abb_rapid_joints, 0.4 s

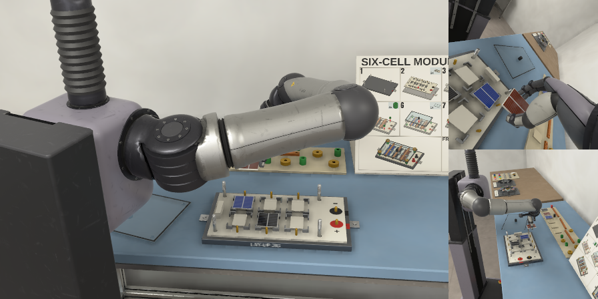R joints 107 57 64 106 135 64 102, 415 -104 108, 0 3 -100, -34 94 3, 41, tips 13 11 105, 20 64 106, 6 64 105, -8 35 51. Torso joints 793. Base. Camera -557 -611 694, 77 45 -45, 48 -87 -5
MoveAbsJ [107.1,56.8,64.5,105.5,134.6,63.5,102.4], vmax, fine, tool0;
g_MoveTo 40.6;
Set_thumb [12.9,10.9,104.6];
Set_index [20.2,64.0,105.6];
Set_middle [5.7,64.2,105.3];
Set_ring [-8.2,34.6,51.0];
Set_torso [792.8];
Set_base [0.0,0.0,0.0];

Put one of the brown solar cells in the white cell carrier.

MoveAbsJ [109.1,80.9,62.6,111.0,128.6,77.4,91.8], vmax, fine, tool0;
g_MoveTo 25.6;
Set_thumb [12.7,16.7,103.8];
Set_index [19.9,61.3,105.0];
Set_middle [5.6,61.4,104.7];
Set_ring [-8.2,34.6,50.9];
Set_base [-0.1,-0.1,0.0];
